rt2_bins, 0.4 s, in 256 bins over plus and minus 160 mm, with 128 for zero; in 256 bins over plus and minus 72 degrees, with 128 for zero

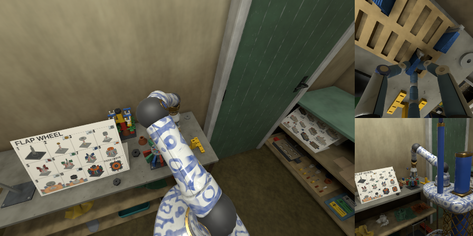R 605 -21 53, 15 1 -99, 7 -100 0, 17, tips 0 -17 146, 14 8 146, -14 8 146. Base. Camera 17 127 748, 67 -21 -72, -30 -96 0

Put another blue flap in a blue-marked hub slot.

0 128 128 136 128 128 128 247 128 141 120 116 120 119 140 121 119 128 128 128
